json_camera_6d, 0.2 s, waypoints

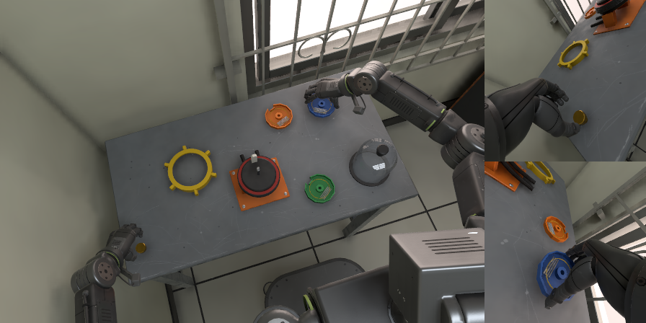R 249 -181 1140, 5 27 96, -97 -21 11, 81, tips 12 -7 104, 18 88 105, 3 88 105, -10 83 102, -23 82 89. L -283 224 977, 6 36 93, -11 93 -36, 44, tips 13 -11 104, 18 -68 105, 3 -68 105, -11 -68 102, -23 -70 92. Base. Camera 1044, -6 -37 -93
{"right": {"position": [0.249, -0.181, 1.140], "rotation": [-0.236, 0.937, -0.257, -0.971, -0.214, 0.109], "gripper": 0.081, "thumb": [0.012, -0.007, 0.104], "index": [0.018, 0.088, 0.105], "middle": [0.003, 0.088, 0.105], "ring": [-0.010, 0.083, 0.102], "little": [-0.023, 0.082, 0.089]}, "left": {"position": [-0.283, 0.224, 0.977], "rotation": [0.993, 0.077, -0.095, -0.106, 0.928, -0.357], "gripper": 0.044, "thumb": [0.013, -0.011, 0.104], "index": [0.018, -0.068, 0.105], "middle": [0.003, -0.068, 0.105], "ring": [-0.011, -0.068, 0.102], "little": [-0.023, -0.070, 0.092]}, "base": [0.000, 0.000, 0.000]}

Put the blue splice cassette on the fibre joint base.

{"right": {"position": [0.217, -0.162, 1.085], "rotation": [-0.159, 0.950, -0.267, -0.986, -0.142, 0.083], "gripper": 0.067, "thumb": [0.013, 0.006, 0.107], "index": [0.018, 0.079, 0.107], "middle": [0.003, 0.082, 0.105], "ring": [-0.010, 0.083, 0.102], "little": [-0.023, 0.083, 0.088]}, "left": {"position": [-0.283, 0.224, 0.977], "rotation": [0.993, 0.077, -0.095, -0.106, 0.928, -0.357], "gripper": 0.045, "thumb": [0.013, -0.011, 0.105], "index": [0.018, -0.068, 0.105], "middle": [0.003, -0.068, 0.105], "ring": [-0.011, -0.069, 0.102], "little": [-0.023, -0.070, 0.092]}, "base": [0.000, 0.000, 0.000]}
